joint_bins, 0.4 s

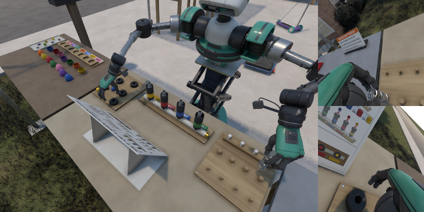R joints 99 50 -94 76 -118 57 -132, 689 -318 54, 0 -1 -100, 98 -21 0, 68, tips 15 6 124, 24 88 126, 6 89 125, -10 40 66, -21 39 60. L joints 93 80 -71 97 62 -75 50, 565 481 154, 0 -1 -100, -85 -53 0, 19, tips 15 -27 125, 25 -59 126, 6 -63 125, -10 -41 61, -21 -40 55. Torso joints 180. Base. Camera 991 375 699, -48 -48 -73, -67 74 -3

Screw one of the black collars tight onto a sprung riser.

126 125 127 129 125 128 134 181 128 128 128 128 128 128 128 128 128 128 128 128 128 128 128 134 117 141 159 136 105 129 12 128 128 128 128 128 128 128 128 128 128 128 128 128 128 128 128 128 128 128
